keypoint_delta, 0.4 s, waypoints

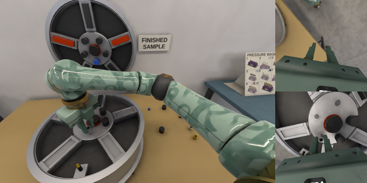R -185 331 249, 0 100 1, 47 0 88, 18. L -503 260 -78, 0 100 -1, -67 0 -74, 35. Base. Head -32 34. Camera 528, 0 56 83, 100 0 0

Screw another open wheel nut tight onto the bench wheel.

R500497500509500515492501484 L501499499499500501499500501 B500500500
